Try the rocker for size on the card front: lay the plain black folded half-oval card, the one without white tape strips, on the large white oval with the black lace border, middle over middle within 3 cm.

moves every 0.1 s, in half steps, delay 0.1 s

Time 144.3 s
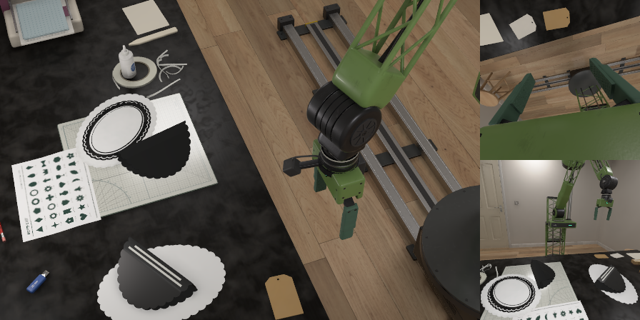C550 R535766446500600500467500594104e599619492

hold
B500500495
B500500483
B500500467
B500500452
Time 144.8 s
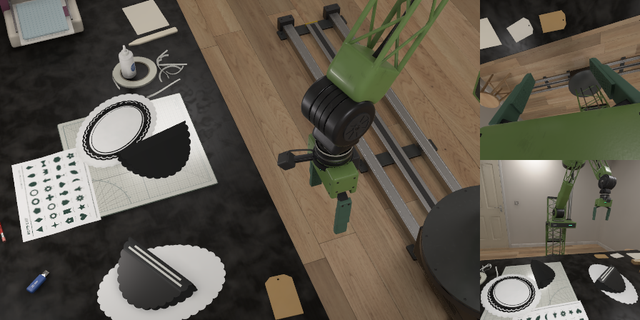C550 R532766451500600500470500596104e598619494

B500500441
B500500435
B500500433
B500500436
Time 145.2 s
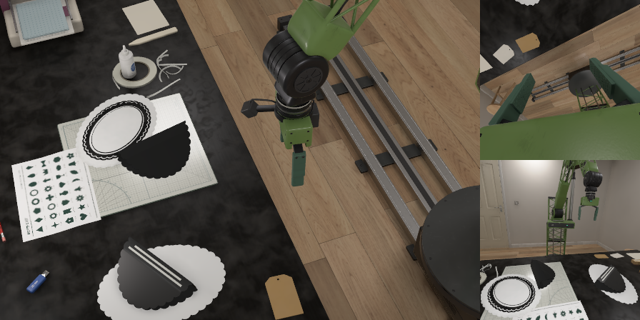C550 R516766481500600500488500599104e590619510

B500500443
B500500455
B500500470
B500500486
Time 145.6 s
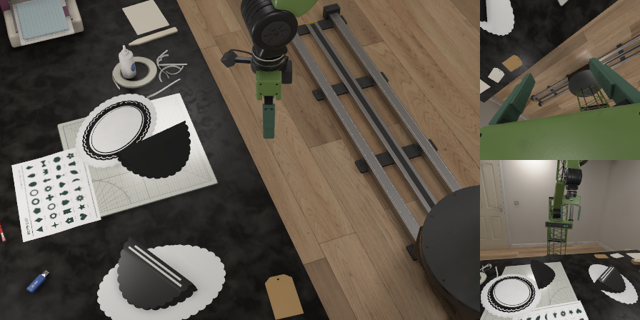C550 R507766510500600500504500600104e584619528

hold
hold
hold
hold
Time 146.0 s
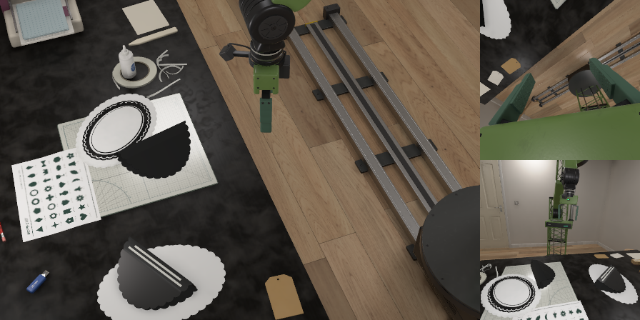C550 R507766512500600500506500600104e584619530

R485512520501496506460
R467524541504490515460
R452536561505484521460
R447542571506482525460
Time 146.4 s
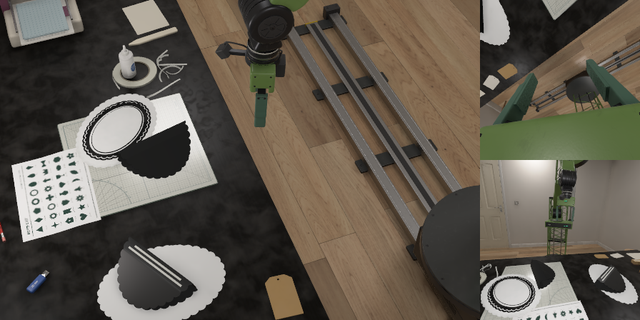C550 R502770518493600501501499600085e582619532

R444544576506482525460
R444546574504480525472
R444548574504480525500
R444548574505480523500
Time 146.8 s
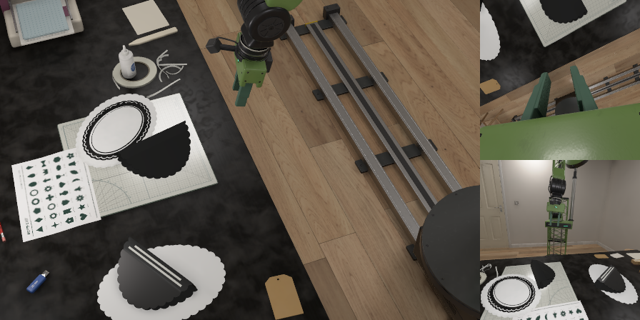C550 R490780534474597503486494599036e574624539

R445550570503480523500
R447552571502478525500
R447556569500478524500
R447558565499478522500
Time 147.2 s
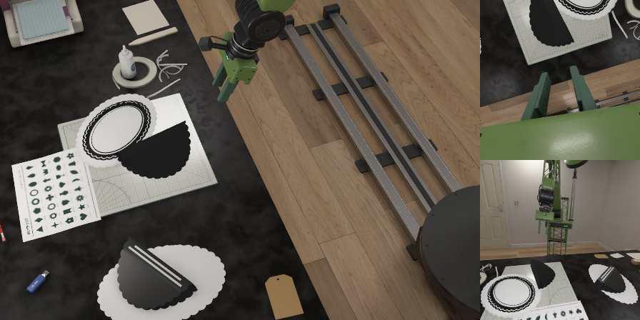C550 R478792550458591499472488595036e563632549

R450560561498476524500
R453564555496474524500
R458568546494476523500
R467568533495476521500
